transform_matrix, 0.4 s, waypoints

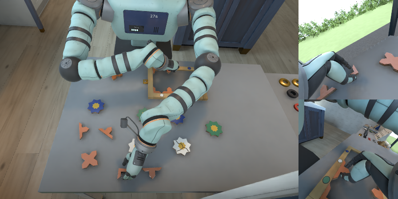R 277 116 894, -41 1 -91, 1 100 0, 7, tips 13 26 104, 14 54 105, 6 38 53. L 714 -61 887, -3 -41 -91, -100 7 1, 11, tips 13 -23 104, 13 -56 105, 5 -36 62. Base. Camera 843 -25 1482, -56 7 -83, 1 100 7
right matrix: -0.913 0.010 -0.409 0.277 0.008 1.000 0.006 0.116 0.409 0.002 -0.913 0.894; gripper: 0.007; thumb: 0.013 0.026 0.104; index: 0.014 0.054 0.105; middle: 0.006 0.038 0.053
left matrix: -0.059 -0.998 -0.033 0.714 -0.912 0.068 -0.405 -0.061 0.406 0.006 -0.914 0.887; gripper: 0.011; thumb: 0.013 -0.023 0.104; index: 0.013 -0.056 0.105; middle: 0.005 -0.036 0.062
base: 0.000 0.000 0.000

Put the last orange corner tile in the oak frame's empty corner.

right matrix: -0.913 0.011 -0.409 0.277 0.008 1.000 0.007 0.114 0.409 0.003 -0.913 0.892; gripper: 0.000; thumb: 0.014 0.035 0.102; index: 0.014 0.046 0.102
left matrix: -0.059 -0.998 -0.032 0.713 -0.912 0.068 -0.405 -0.061 0.406 0.005 -0.914 0.886
